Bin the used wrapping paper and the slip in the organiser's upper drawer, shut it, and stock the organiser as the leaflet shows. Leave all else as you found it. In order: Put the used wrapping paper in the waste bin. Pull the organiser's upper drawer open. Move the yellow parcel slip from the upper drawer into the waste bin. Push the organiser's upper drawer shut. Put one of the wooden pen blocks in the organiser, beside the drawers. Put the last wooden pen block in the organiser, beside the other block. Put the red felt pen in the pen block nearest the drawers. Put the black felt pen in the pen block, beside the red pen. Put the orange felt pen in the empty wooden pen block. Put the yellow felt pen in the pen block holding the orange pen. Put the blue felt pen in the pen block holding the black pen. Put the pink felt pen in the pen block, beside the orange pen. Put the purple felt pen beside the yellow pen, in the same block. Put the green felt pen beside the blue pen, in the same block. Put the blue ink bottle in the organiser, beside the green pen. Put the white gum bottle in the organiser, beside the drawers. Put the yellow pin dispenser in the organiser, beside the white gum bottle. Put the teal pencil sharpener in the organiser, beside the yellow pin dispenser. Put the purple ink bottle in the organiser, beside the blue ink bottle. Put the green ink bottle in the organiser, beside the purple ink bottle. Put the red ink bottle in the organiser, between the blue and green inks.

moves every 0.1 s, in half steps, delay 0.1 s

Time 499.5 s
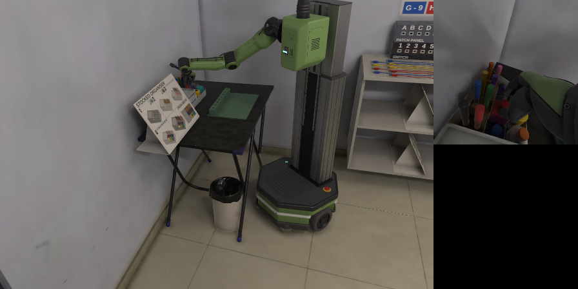C532 R438707763477596513544498590013t515532624i524560625m506561625r490543556e511664744

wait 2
R500500500500500503500
R500502500
R500504500502500504500
R500506500501500506500
R500506500
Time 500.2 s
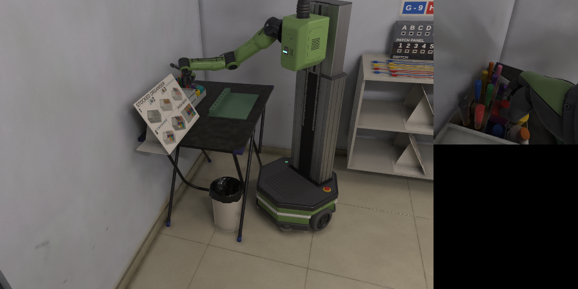C532 R438708763475596514544498590013t515532624i524560625m506561625r490543556e512664744

R500508500500500503500
R499510502
R499510502
R500506500
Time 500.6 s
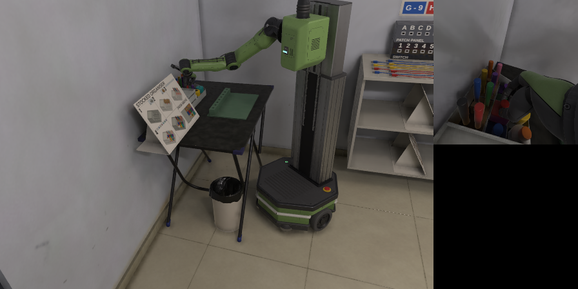C532 R438709764473595514544499590014t515532624i524560625m506561625r490543556e513665744

hold
hold
hold
hold
R500508500501500506500
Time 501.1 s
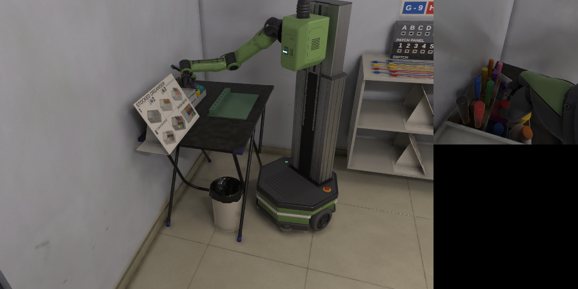C532 R438710763473595514544499590014t515532624i524560625m506561625r490543556e513666744

R503516500503498507500
R503522500501498506500
R500524500
R500522500499500502500
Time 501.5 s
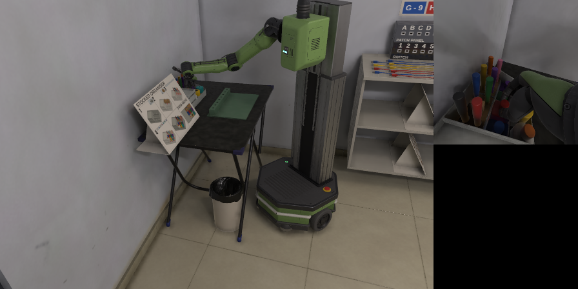C532 R438714763470594514543500590014t515532624i524560625m506561625r490543556e514667745

R500516500
R500508500
hold
hold
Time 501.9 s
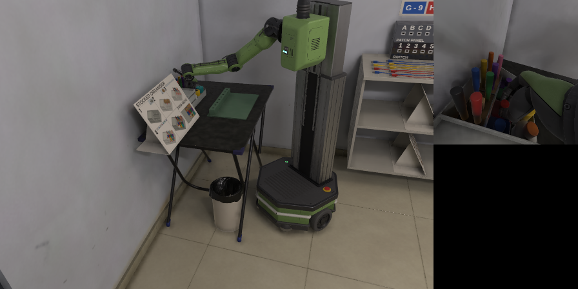C532 R438716763470594514543501590014t515532624i524560625m506560625r490543556e515668744

hold
Rt502521492i498489496m500491497
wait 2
Rt501511497i499494498m500495498
Rt500500501i499500500m500499500
Rt500499500i500502500m500502500
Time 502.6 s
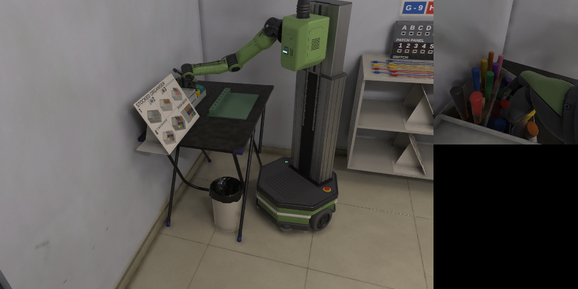C532 R438716763470594514543501590014t515531624i524560625m506560625r490543556e515668744

Rt500498500i500503500m500503500
R500502500t500498499i500504500m500504500
Rt500494499i500507500m500508500r500499502
Rt500493500r500499505
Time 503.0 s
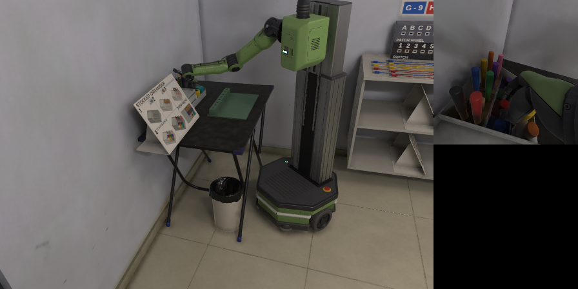C532 R438717764470594514543501590020t515529624i524564625m506564625r490543556e515668744

Rt500492500i500505500r500499505
Rt499491501r500499506
Rt499491501i500504501m501502500r500499505
R500492500t499490501i500504501r500499504
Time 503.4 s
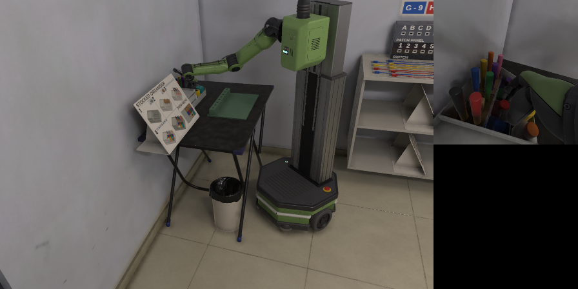C532 R438716764469594514543501590026t516528623i524568625m506569625r490541563e515668744

R500472500503502500500t499489501m501502500
R498452499t499491501i500503500
R498440499504502501500i500499500
R499440502504500501500t500502500m500499500
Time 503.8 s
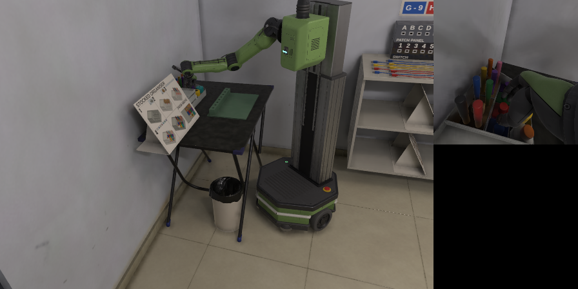C532 R438710763470594515544499590039t515518624i524572626m507571625r490540566e514667745

R498446503505498503500t500506500i500498500
R496460502
Rt500504500
hold
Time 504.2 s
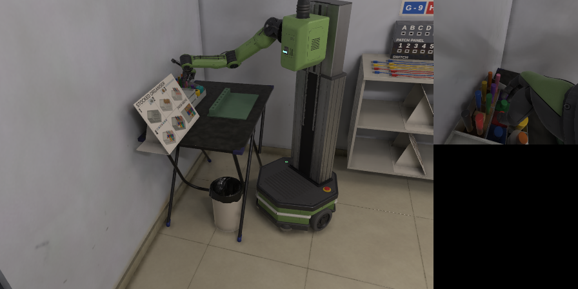C532 R437700764468593518543498590032t515523624i524570626m507570625r490540566e513664748

hold
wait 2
R497480500502498504500t500492500i500508500m500508500
R497462500505494506500t500483500i500517500m500517500
R494450501507492510500t500477500i500523500m500523500
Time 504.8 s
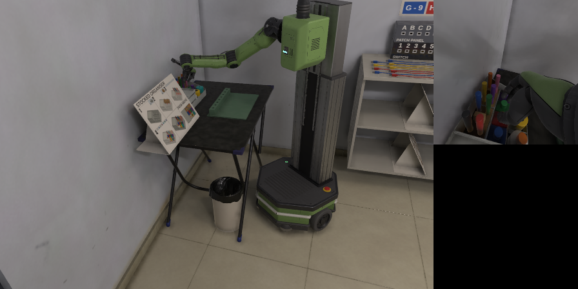C532 R437699764467593518543497590035t515522625i524572626m507572625r490540566e513663748

R496450499507492510500t500476499i500525499m500525500
R492450497506490512500t500480498m500520500
R492454497508488513500
R493458495508488513500i500504499
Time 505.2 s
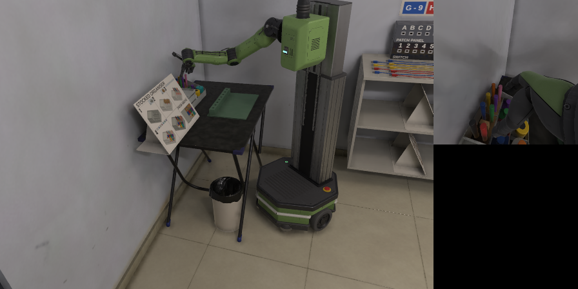C532 R435688764459589521537496593094t515493624i524602625m507602626r490540566e514661753

R495460494506488512500
R495462489506486512500
R494466488506486512500
R495468487506486512500
